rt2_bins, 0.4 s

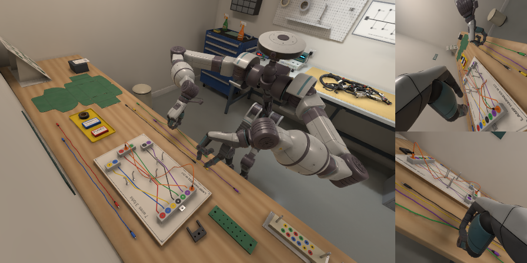R 649 -259 45, 6 0 -100, 100 0 6, 0, tips 23 50 134, 28 64 135, 9 55 78. L 825 110 226, 60 -10 -79, -1 99 -13, 10, tips 22 -36 153, 23 -80 155, 9 -54 93. Base. Camera 1207 352 777, -59 -45 -67, -68 72 11

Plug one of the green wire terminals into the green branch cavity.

0 129 151 210 129 104 128 254 128 128 128 128 128 128 128 128 128 128 128 128 128 128 128 233 128 128 128 128 128 128 128 128 128 128 128 128
